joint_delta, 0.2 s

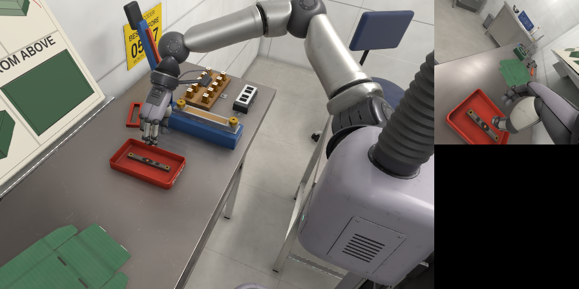R joints 124 45 48 96 -32 -54 -69, 482 -92 119, 0 0 -100, -1 100 0, 31, tips 13 17 104, 20 61 106, 6 61 106, -9 34 55. Torso joints 696. Base. Camera 186 395 645, 21 -69 -69, -92 -38 10

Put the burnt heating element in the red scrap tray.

R545521493542496491529500t500500500i500499500m500500500r500500500 B500500500
